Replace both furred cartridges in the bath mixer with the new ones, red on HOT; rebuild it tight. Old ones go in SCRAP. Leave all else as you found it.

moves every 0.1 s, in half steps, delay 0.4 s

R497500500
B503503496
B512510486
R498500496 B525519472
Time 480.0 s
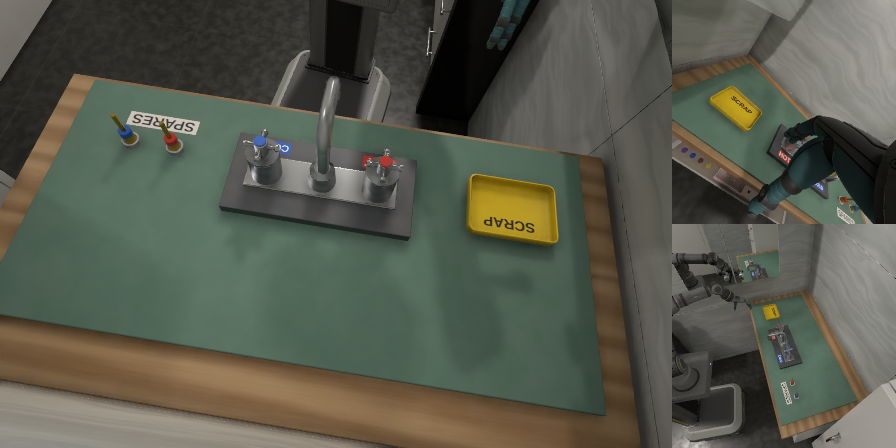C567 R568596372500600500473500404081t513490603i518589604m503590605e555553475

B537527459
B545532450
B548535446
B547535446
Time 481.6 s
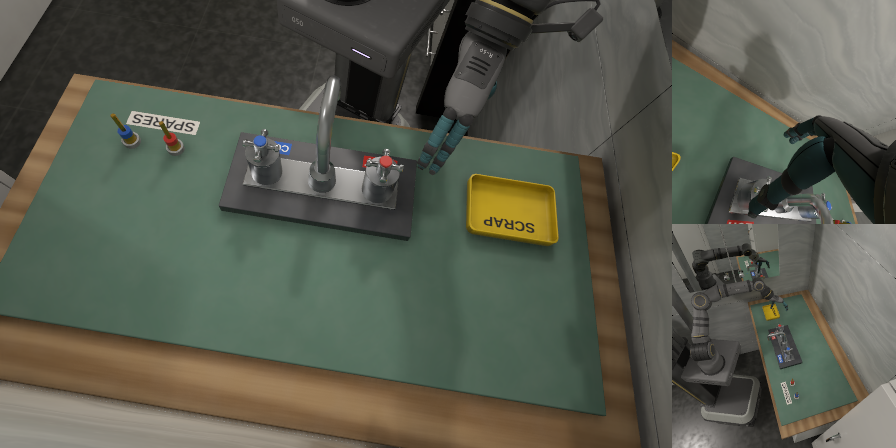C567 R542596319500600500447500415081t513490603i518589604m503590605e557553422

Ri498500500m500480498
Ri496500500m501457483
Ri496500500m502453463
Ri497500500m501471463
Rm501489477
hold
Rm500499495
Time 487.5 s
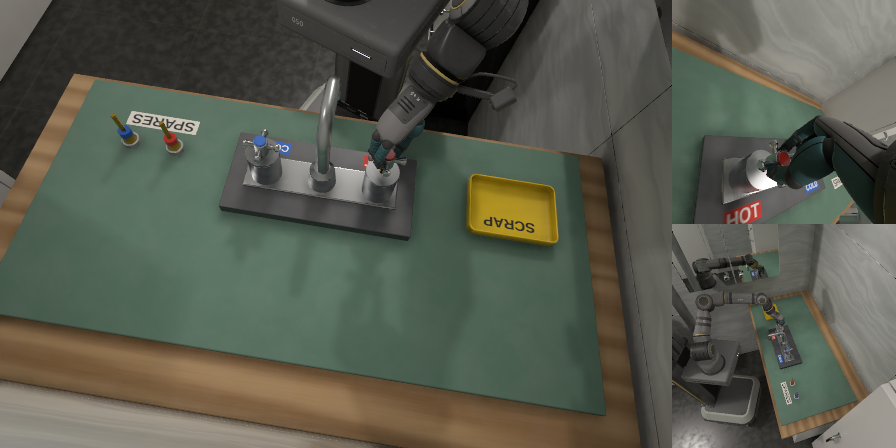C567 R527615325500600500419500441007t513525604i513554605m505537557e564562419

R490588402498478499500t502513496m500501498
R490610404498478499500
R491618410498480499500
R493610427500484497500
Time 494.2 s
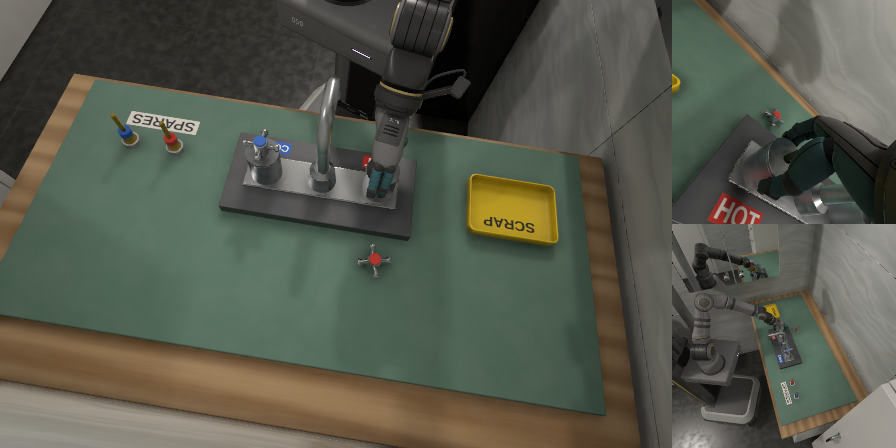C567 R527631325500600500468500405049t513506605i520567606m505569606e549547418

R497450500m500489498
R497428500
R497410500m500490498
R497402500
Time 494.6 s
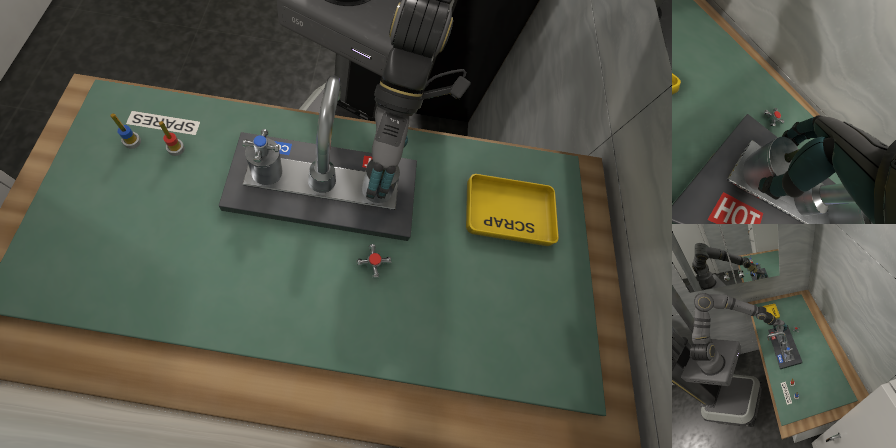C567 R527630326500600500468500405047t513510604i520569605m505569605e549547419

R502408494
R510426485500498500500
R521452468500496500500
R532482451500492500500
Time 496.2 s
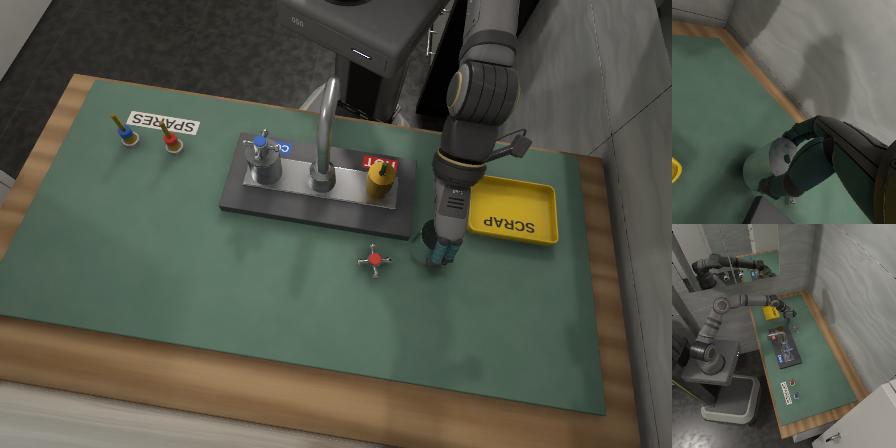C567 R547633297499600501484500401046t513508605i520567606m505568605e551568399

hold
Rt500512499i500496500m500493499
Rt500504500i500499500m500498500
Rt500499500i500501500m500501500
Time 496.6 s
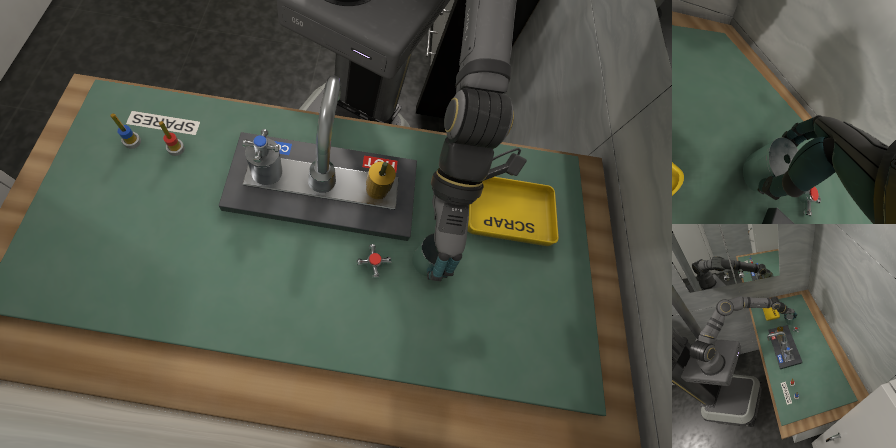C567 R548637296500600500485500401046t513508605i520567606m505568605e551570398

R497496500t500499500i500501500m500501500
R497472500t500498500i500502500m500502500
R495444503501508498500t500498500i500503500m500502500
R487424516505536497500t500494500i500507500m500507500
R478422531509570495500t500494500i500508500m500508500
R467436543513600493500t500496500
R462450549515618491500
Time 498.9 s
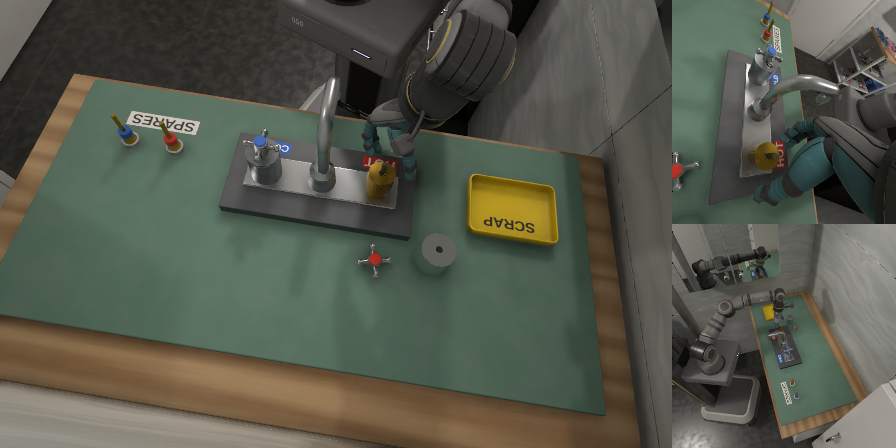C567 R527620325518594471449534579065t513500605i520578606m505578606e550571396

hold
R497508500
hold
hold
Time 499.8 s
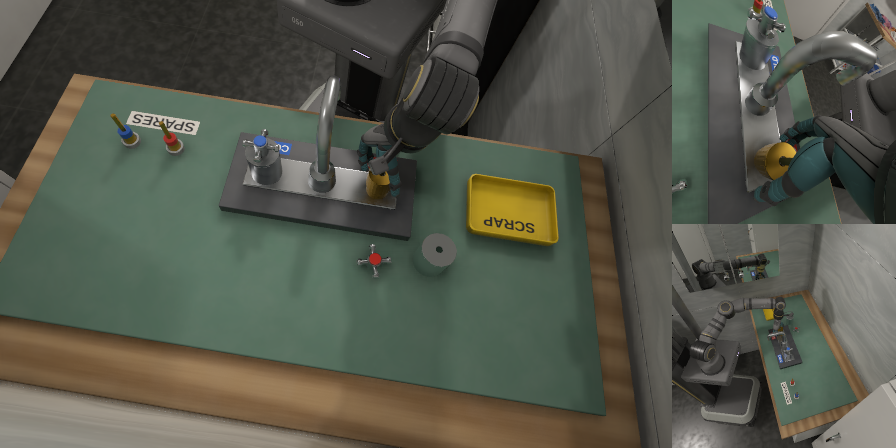C567 R527632326517594470453534581065t513500605i520578606m505578606e552575396

R497500500500496500500t500509500i500490500m500499500
R498500499500492500500t500499500i500499500m500498499
R498500499500486500500t500506499i499497499m500495498
R497500497498458499500t501514497i499492498m500490497
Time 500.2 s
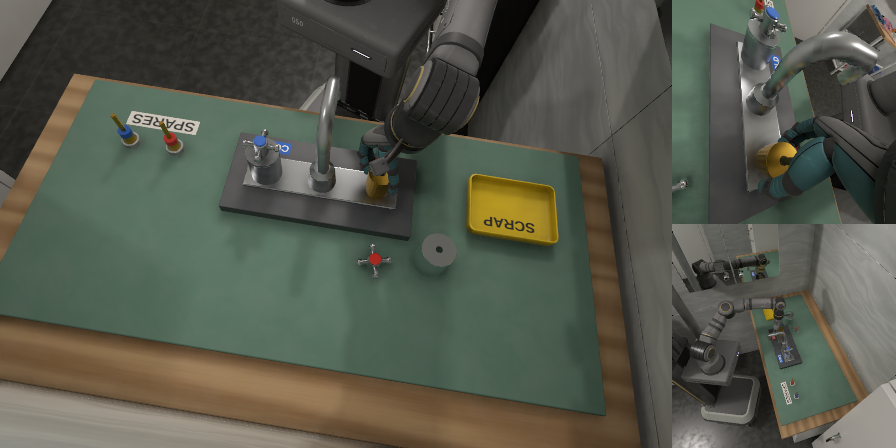C567 R527632326517594470452534581045t513510605i520568606m505567606e552575396

R495498496498424499500t501519496i499489498m500489497
R495498493498388499500m500489497
R496498492500366500500t500519496i499488498m500486497
R496498492500352500500e512456536
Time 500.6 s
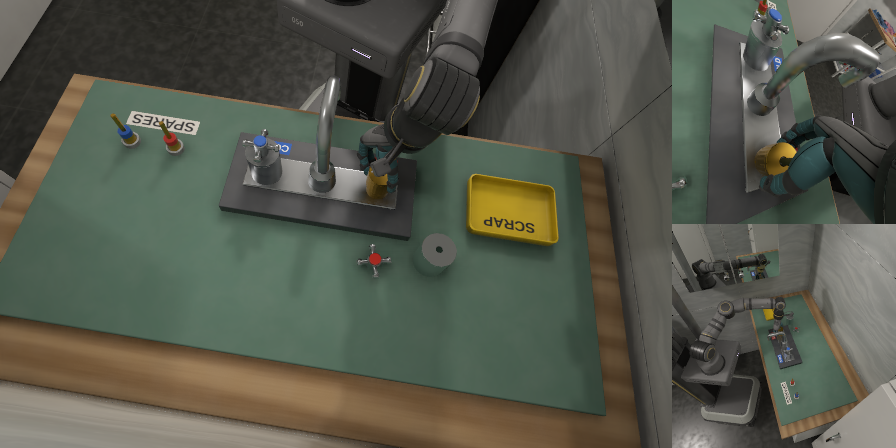C567 R527632326519594472448534578041t513512605i520566606m505566605e553575396

R498498490498348499500
R499498492498346499500
R502498491498346499500
R503498493498346499500
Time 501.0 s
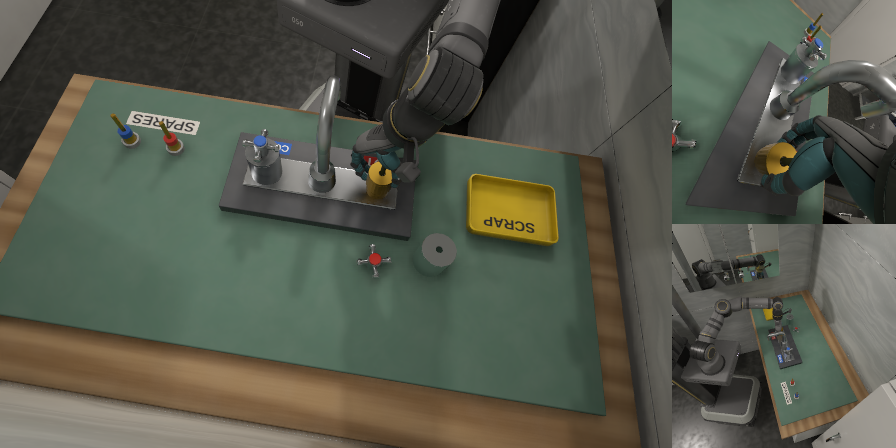C567 R526632326532594488413534535039t513514604i520566605m505566605e556571401

R505498494498346499500
R507498495500346497500
R507498498501346498500
R508498499501346498500e440468485
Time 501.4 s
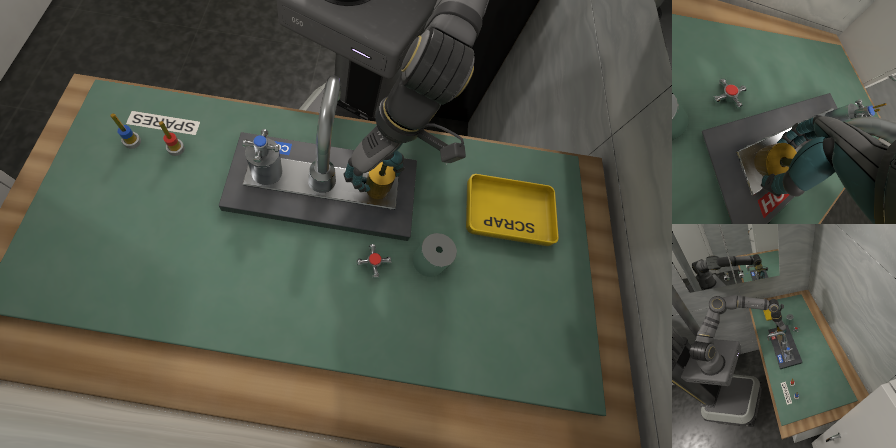C567 R526632325530594516416534457039t512513604i519565605m505565606e553561406

R507498501501346498500e462494480
R506498502501346498500e481514472
R506498505501346498500e488524467
R506498505500346500500e491530464
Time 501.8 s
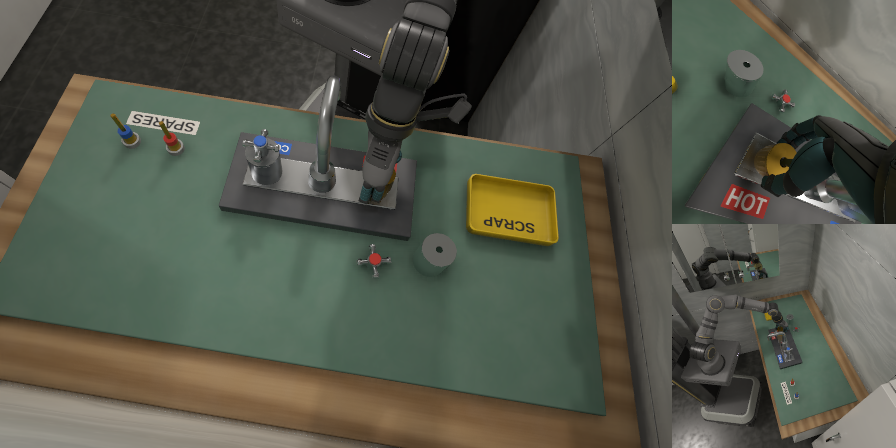C567 R527632325507594533479534408039t512513604i519565605m505565606e543552406

R505498507500346500500e492536462
R502498507502346501500e495542462
R501496508502346501500
R498496509502346501500e495542468
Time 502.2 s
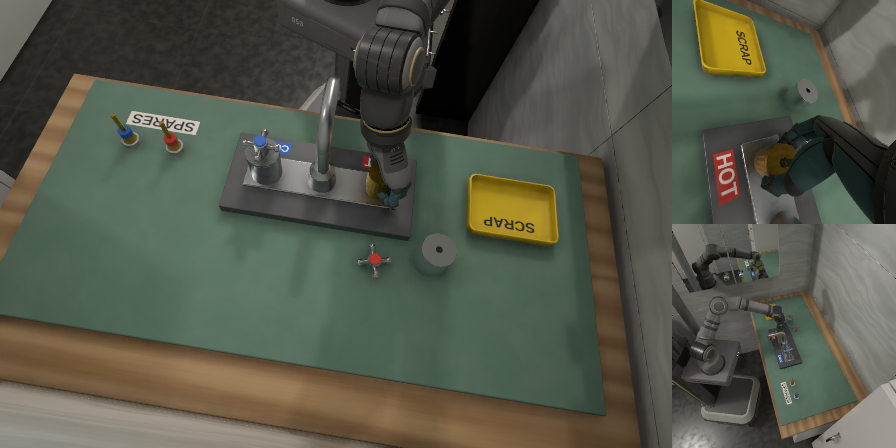C567 R527632325477594525563534430039t512513604i519565605m505565606e540555401

R495496509502346501500e499540473
R494498508500346503500
R492498506499352502500
R493498505499372502500
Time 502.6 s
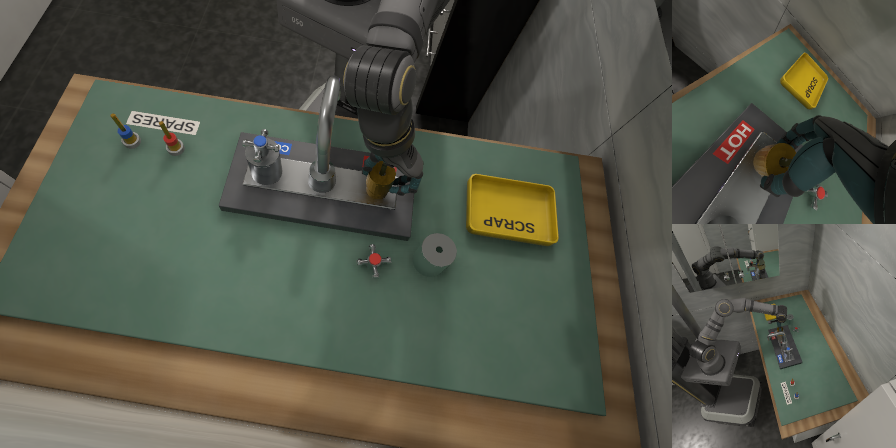C567 R527632325466594502594534493039t513512604i519564605m505564606e539560395

R493498502499398502500
R493498502500418503500e482488500
R494498501499444502500e473478501
R496496499499468502500
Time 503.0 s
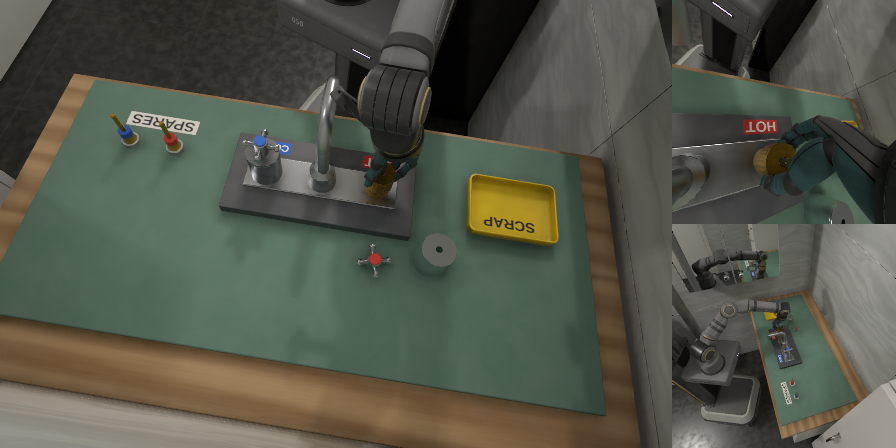C567 R527632326477594476567533566039t513513604i520564605m505564606e539565393

hold
hold
hold
hold
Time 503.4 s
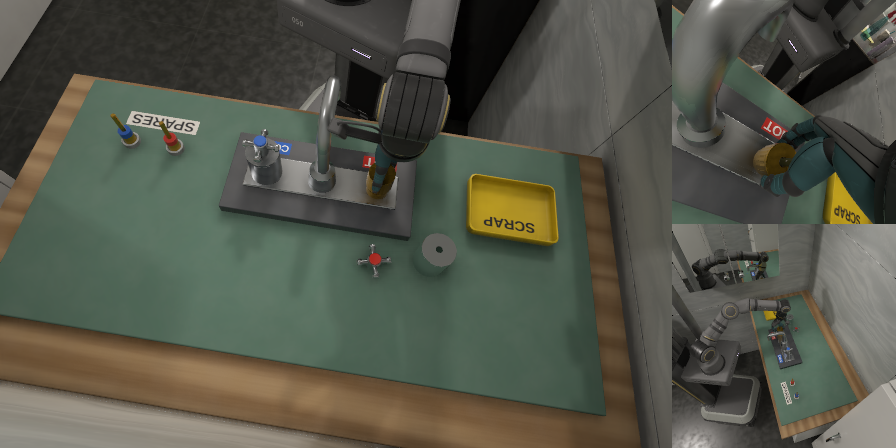C567 R527632326489594469532533589039t513513604i520564605m505564606e536563392

R498498499496506502500t500512498i500494499m500492498
R498498499496516502500t500502500i500499500m500499500
R501498498497548500500t500499500i500501500m500501500e519510502
R503498497497580500500t500498500i500501500m500501500
R504498495500614500500t501498500i499501500m500502500
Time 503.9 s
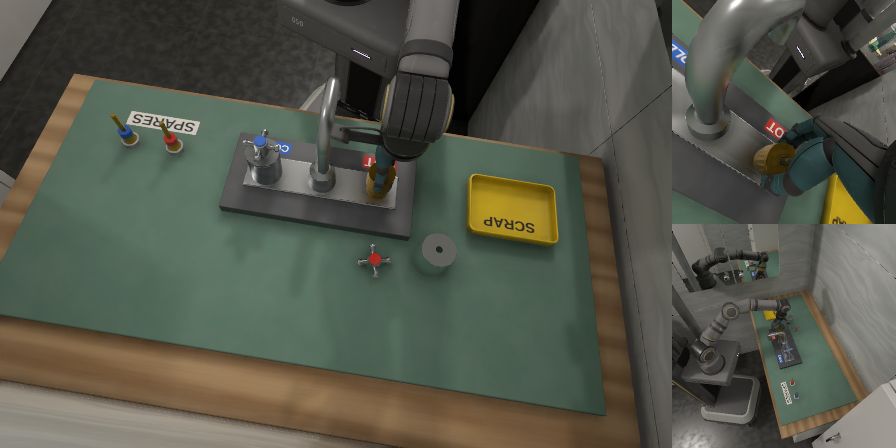C567 R527632326490594469529533590039t513513604i520565605m505565606e535563392

R502498494500634500500t501498500i499502500m500502500
R502498494500646500500t500496500i500505500m500506499
R502500494500650500500t500497500i500505500m500505499
R499498494498652499500i501502500m500503499
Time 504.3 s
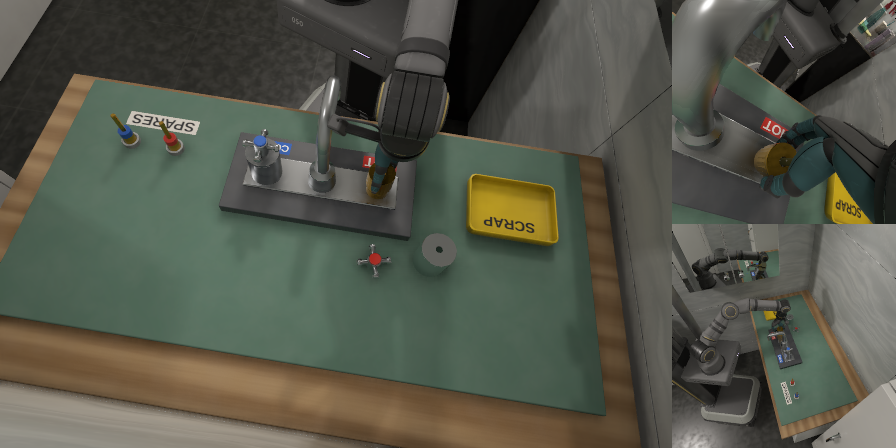C567 R527632326481594472553534578044t513510604i520567605m505567606e538564393

R498498493498652499500
R495498493498654499500m500499500
R495498493501654498500
R494498495501652498500t499500500
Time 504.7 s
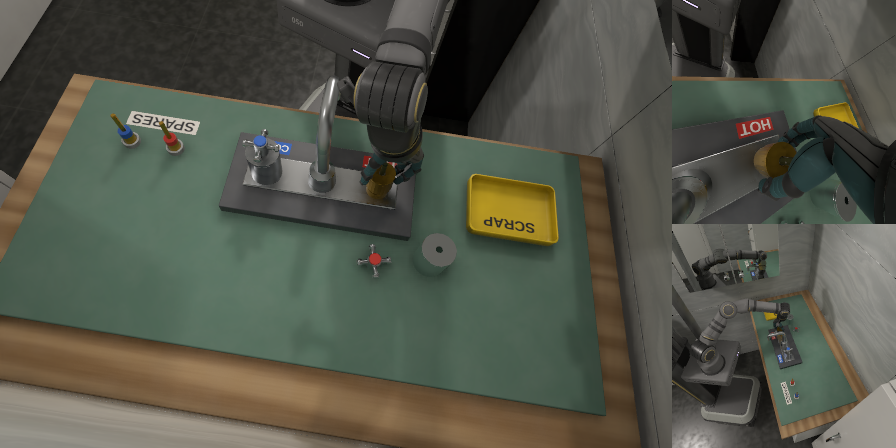C567 R527632326466594495592535515052t513507604i520572605m505572605e540562395

R493498497500652500500
R491498498498652499500
R491498498497652500500
R490498500498652499500
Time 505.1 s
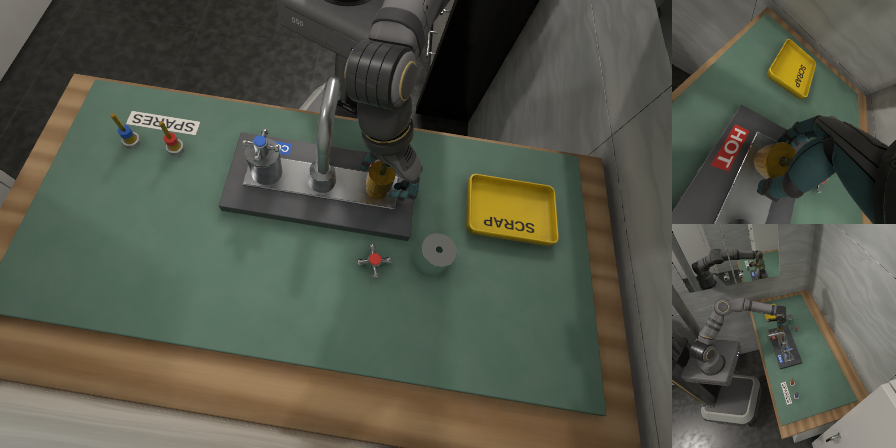C567 R527632325474594523572535439052t513507604i520571605m505571605e546560400

R492500501500652500500
R493498502500654500500
R493498505500654500500
R493498505499654502500e517540495
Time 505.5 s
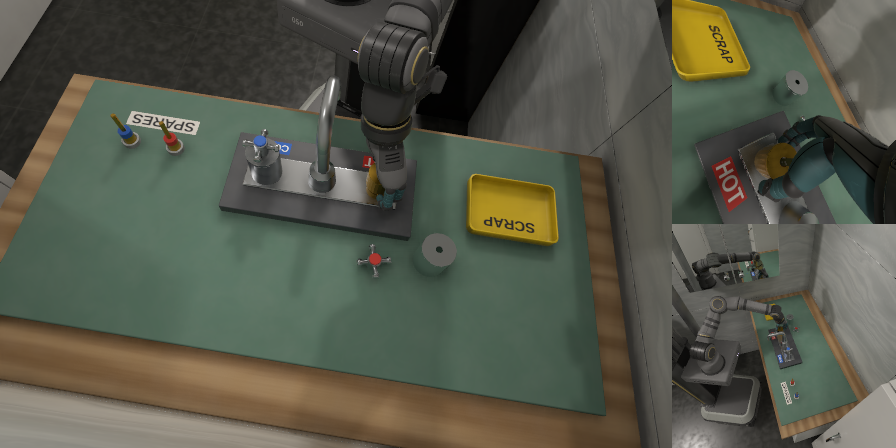C567 R527632325500594535501535406052t512507604i520571605m505571605e555564405

R494500508499654502500e502524488
R495500506500654500500e486512479
R497500507500654500500e477506471
R498500506500654500500e469506465
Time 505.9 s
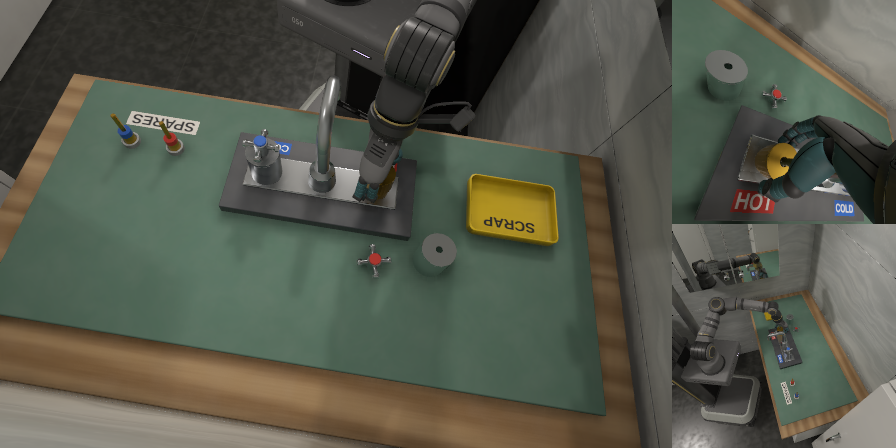C567 R527632325526594523430535438052t512507604i520571605m505571605e561573405

R499498507502652501500e464502465
R502498507502642501500e461500466
R501498506502624501500e459490472
R499498504500584500500
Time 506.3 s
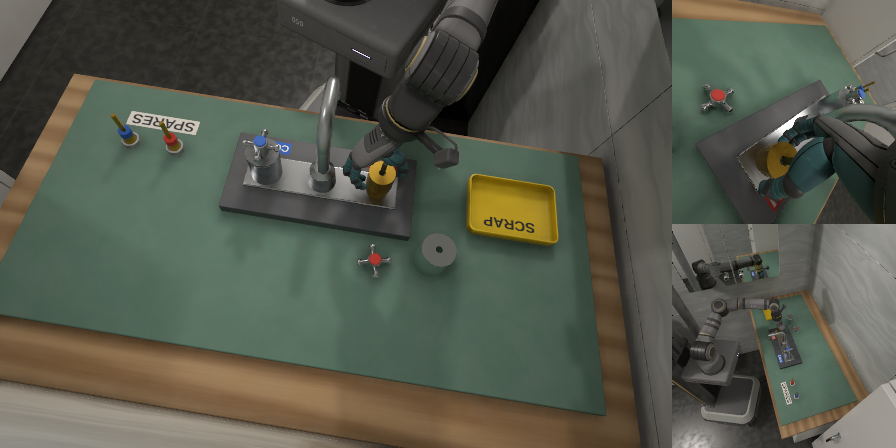C567 R527632326535594495407535514052t512507604i520571605m505571605e558575401

R499498502500546500500
hold
hold
hold
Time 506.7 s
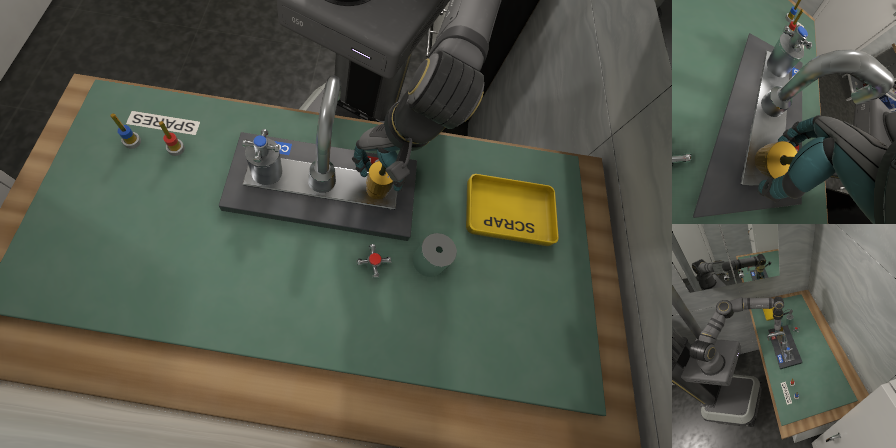C567 R527632326521594473443534575052t512507604i520571605m505571605e552574396

hold
R499500502500496500500t500506500i500494500m500495500
R499500502500494500500t500511500i500489500m500489500
R499500502500492500500t500512500i500489500m500489500
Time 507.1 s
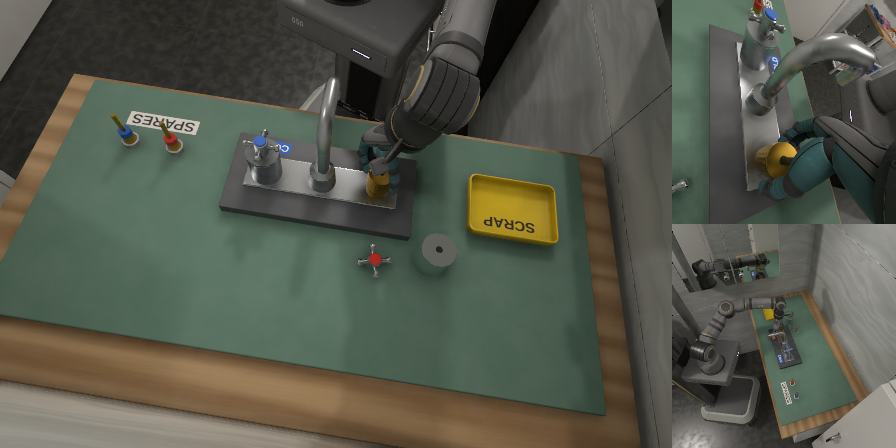C567 R527632326517594471453534581052t512507604i520571605m505571605e551574396

R497500500498486499500t501503500i499499500m501500500
R496500499498456499500t501511498i499497499m500498498
R495500496498424499500t501519496i499492498m500494497
R494500495500388500500m500492498
R494498495500366500500t501520496i499488498m500489498
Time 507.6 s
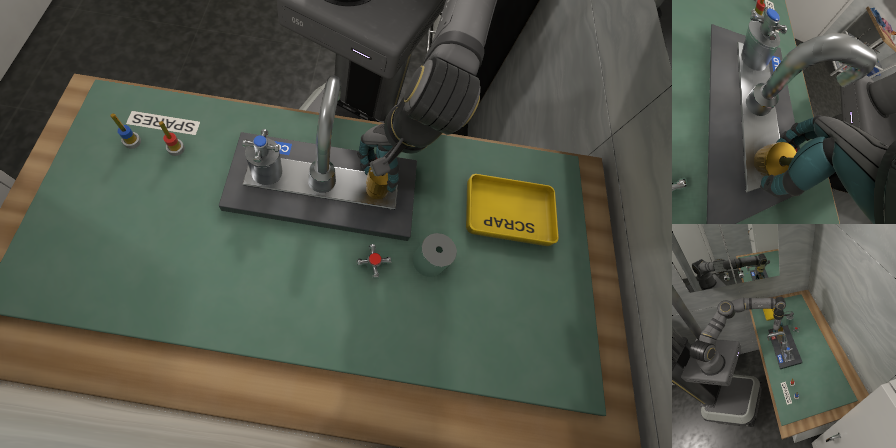C567 R527632326518594471450534580040t512512605i521565606m505565606e552574396

R495498493500354500500e511454537
R496498492500348500500e500444538
R499498492498348499500t501520496
R501498493498346499500
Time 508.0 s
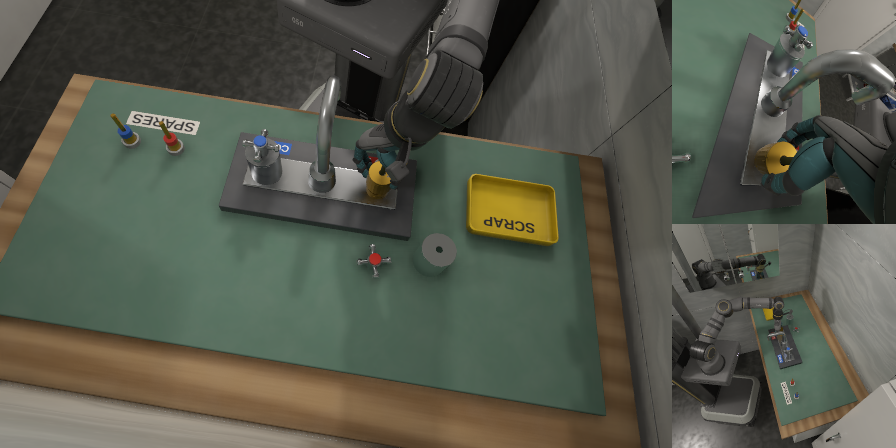C567 R527632326529594481421534552039t513514604i520566605m505566605e554571400

R502498494498346499500
R503500493498346499500
R505500494500348500500
R505498497500348500500e435456494
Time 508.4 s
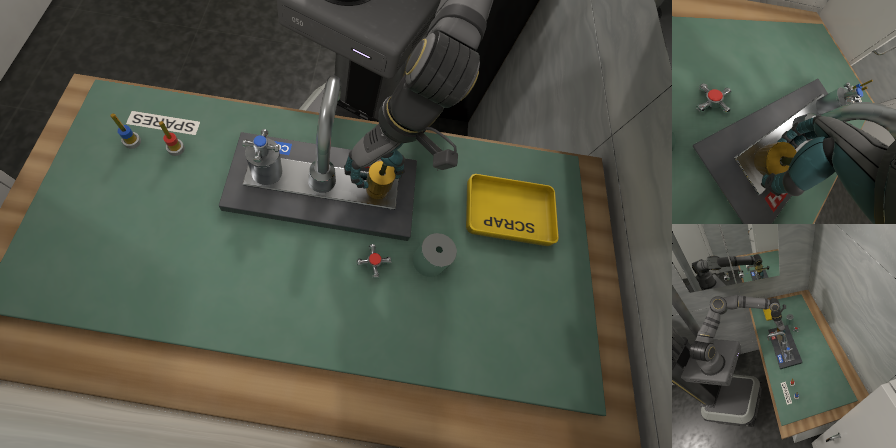C567 R527632326533594509409534475039t512514604i520566605m505566605e553562405

R507498498500348500500e455480486
R507498501501346498500e471500479
R507498501501346498500e484516472
R507498503501346498500e488524467
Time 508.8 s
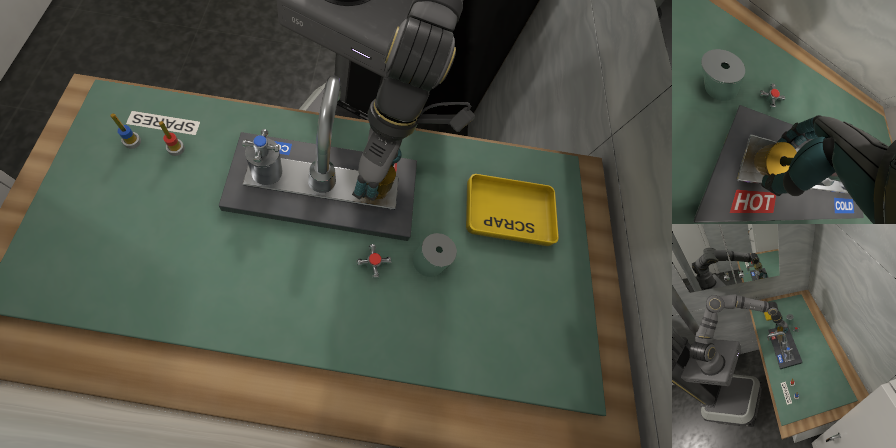C567 R527632325514594531460534415039t512514604i520565605m505565605e544552406

R506498505500346500500e491532464
R505498507500346500500e495538462
R504498508500346500500e496542463
R501498508502344501500e496542463
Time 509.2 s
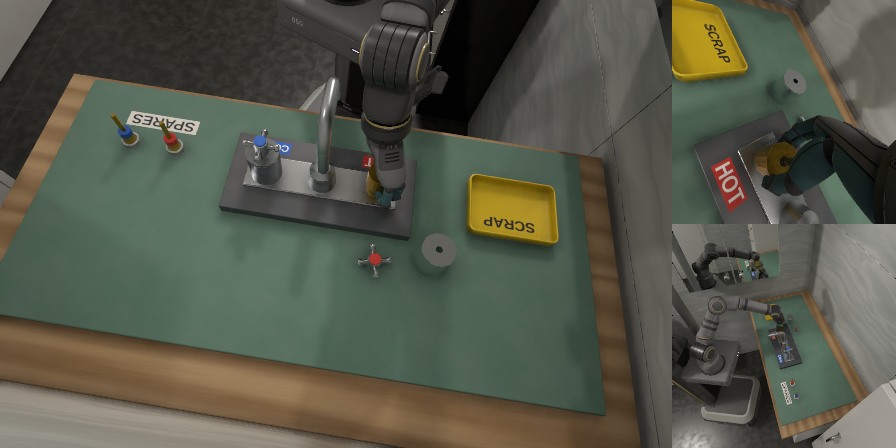C567 R527632325486594531538534414039t512514604i520565605m505565605e540553403

R500498510502344501500e497542466
R498498509502346501500e500540472
R497498510500346503500
R495498509500352503500
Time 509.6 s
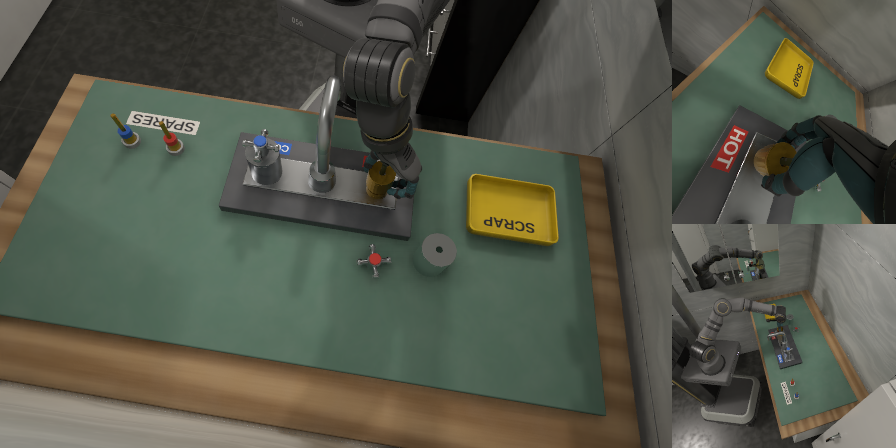C567 R527632325468594509590534472039t512514604i520565605m505565605e539559397

R494498508500374503500
R493498505500400503500
R493500505500420503500e484490500
R495498503500442503500e473478501
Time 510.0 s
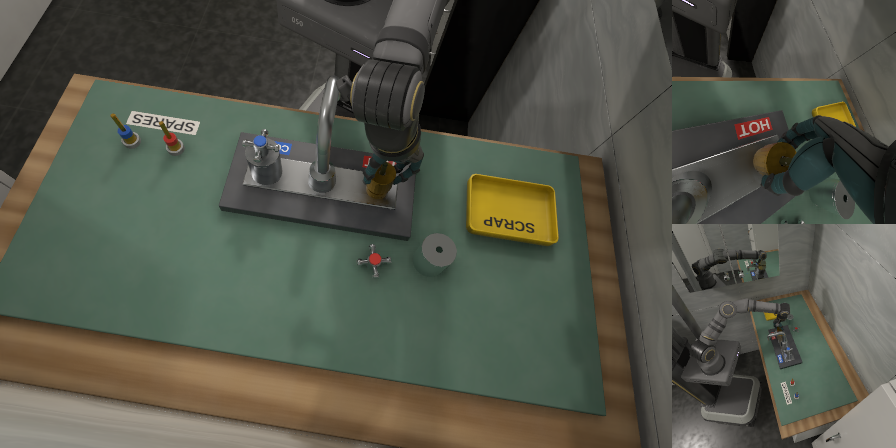C567 R527632326472594481579534551039t513514605i520565605m505565605e539564393

R496498502499464502500
hold
hold
hold
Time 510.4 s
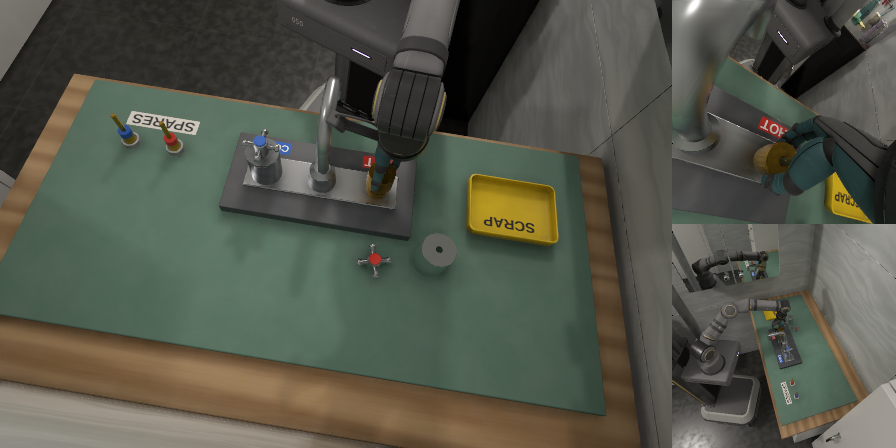C567 R527632326487594469539533586039t513513605i520565605m505564605e537564392

R497498500499502502500t500520496i499491499m500491498
R497498500499506502500t500510499i500496500m500496499
R499498502499516502500t500499500i500499500m500499500
R500498500499546502500i500501500m500501500e517512501
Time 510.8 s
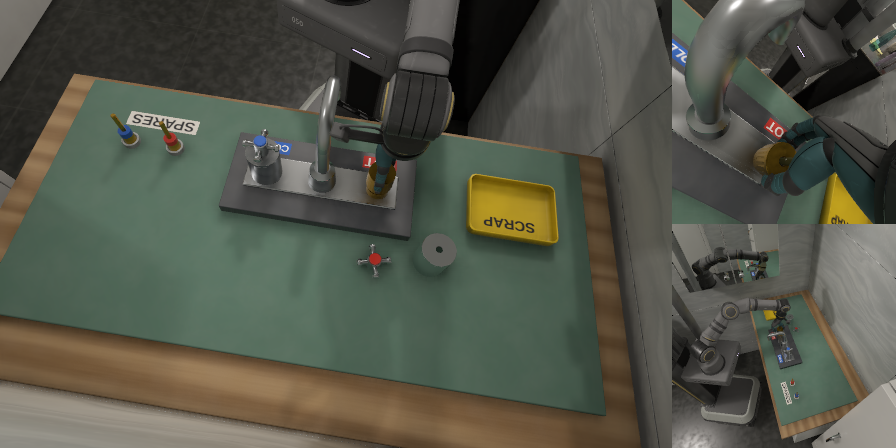C567 R527632326490594468529534590039t513513605i520565605m505565605e535562393

R501498498499580502500t500499500i500501500m500502500
R503498497498612499500t501499500i500502500m500502500
R504498495498634499500t501498500i500503500m500503500
R502498494498646499500t501496500i500505500m500505500
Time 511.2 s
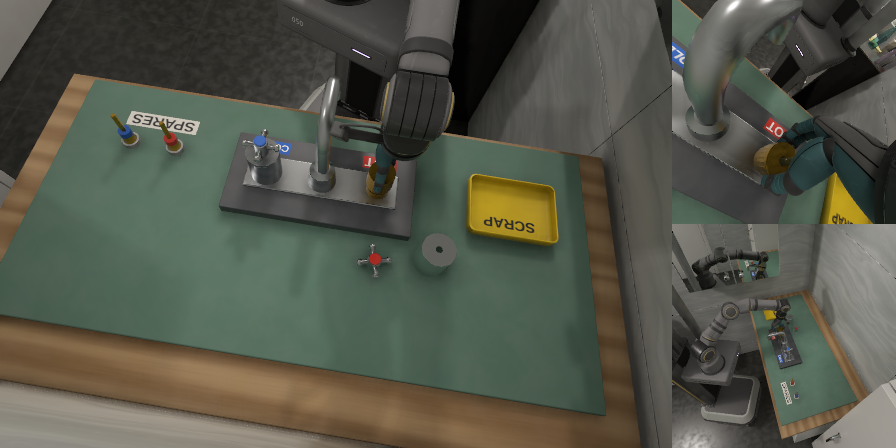C567 R527632326488594468533534588041t512512605i520566605m505565605e536563393

R502500494500652500500t500497500i500503500m500504500
R499498494501652498500m500502500
R498498493501652498500
R496498492500652497500
